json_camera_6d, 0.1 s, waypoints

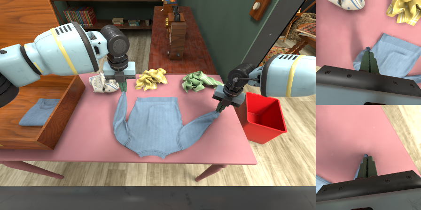R 298 21 626, -1 62 79, 88 38 -29, 3. L -148 -72 559, -8 59 81, 99 -4 13, 2. Base. Head 0 52. Camera 535, 0 -62 -79
{"right": {"position": [0.298, 0.021, 0.626], "rotation": [0.479, -0.686, 0.548, 0.878, 0.383, -0.287], "gripper": 0.003}, "left": {"position": [-0.148, -0.072, 0.559], "rotation": [-0.113, -0.809, 0.577, 0.990, -0.044, 0.133], "gripper": 0.002}, "base": [0.000, 0.000, 0.000], "head": [0.000, 0.908]}

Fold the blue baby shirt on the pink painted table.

{"right": {"position": [0.298, 0.021, 0.626], "rotation": [0.469, -0.691, 0.550, 0.883, 0.376, -0.280], "gripper": 0.000}, "left": {"position": [-0.109, -0.070, 0.565], "rotation": [-0.176, -0.820, 0.544, 0.977, -0.077, 0.200], "gripper": 0.000}, "base": [0.000, 0.000, 0.000], "head": [-0.006, 0.907]}
